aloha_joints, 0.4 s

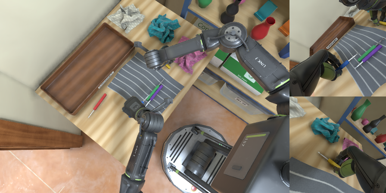R joints 90 21 -111 70 -105 100 -35, 552 -229 15, 0 0 -100, -8 -100 0, 9, tips 15 33 124, 21 57 125, 4 57 125, -13 54 122, -28 55 109. L joints 61 28 -64 110 37 -88 56, 499 56 71, 0 1 -100, -98 20 0, 8, tips 14 -34 124, 21 -58 125, 4 -57 125, -13 -55 122, -28 -55 109. Torso joints 379. Base. Camera 375 176 933, 14 -21 -97, -81 -59 1
[1.059, 0.492, -1.120, 1.922, 0.642, -1.544, 0.976, 0.09, 0.014, -0.034, 0.124, 0.021, -0.058, 0.125, 0.004, -0.057, 0.125, -0.013, -0.055, 0.122, -0.028, -0.055, 0.109, 1.566, 0.367, -1.938, 1.226, -1.830, 1.747, -0.616, 0.10, 0.015, 0.033, 0.124, 0.021, 0.057, 0.125, 0.004, 0.057, 0.125, -0.013, 0.054, 0.122, -0.028, 0.055, 0.109, 0.379, 0.000, 0.000, 0.000]

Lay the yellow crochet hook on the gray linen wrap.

[1.060, 0.492, -1.120, 1.922, 0.642, -1.544, 0.976, 0.00, 0.013, -0.045, 0.121, 0.020, -0.052, 0.123, 0.004, -0.055, 0.124, -0.012, -0.052, 0.121, -0.028, -0.055, 0.109, 1.570, 0.369, -1.936, 1.229, -1.827, 1.750, -0.617, 0.00, 0.016, 0.045, 0.121, 0.021, 0.051, 0.123, 0.004, 0.054, 0.124, -0.013, 0.053, 0.122, -0.028, 0.053, 0.109, 0.379, 0.000, 0.000, 0.000]
